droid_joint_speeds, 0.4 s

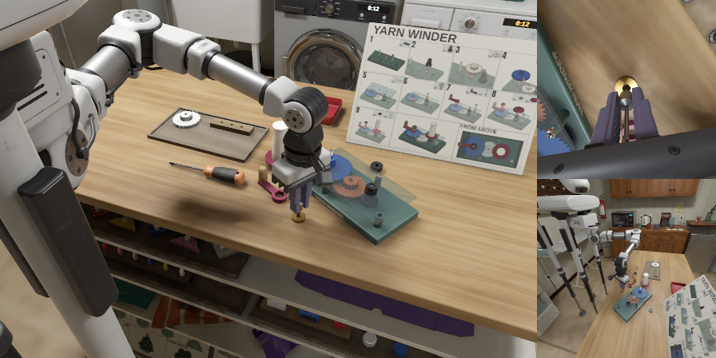R joints -20 92 100 121 93 81 19, 554 -264 864, 0 1 -100, -86 51 0, 14. Torso joints 664. Base. Camera -60 -451 1470, 71 29 -64, 37 -93 -1

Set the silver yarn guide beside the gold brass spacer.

[0.00, -0.01, 0.03, -0.01, 0.03, -0.01, 0.00, 0.71, 0.000, 0.000, 0.000, 0.000]
